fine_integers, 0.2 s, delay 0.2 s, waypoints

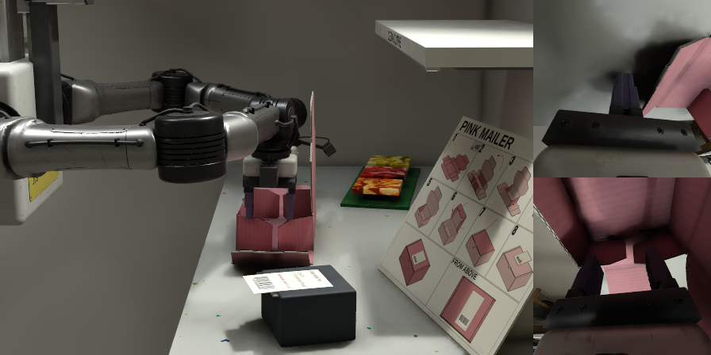R 511 -36 79, -2 0 -100, 100 -6 -2, 62. L 541 343 26, -1 -10 -99, -7 -99 10, 0. Base. Camera 528 -1614 502, -1 97 -22, 100 1 0
51068,-3623,7902,-22783,-21455,153,6213,54136,34267,2605,30375,-1010,-79,0,0,0,0

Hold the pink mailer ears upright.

51202,-3789,7195,-22875,-21501,74,6121,54184,34255,2572,30400,-1001,-81,0,-62,-5,0
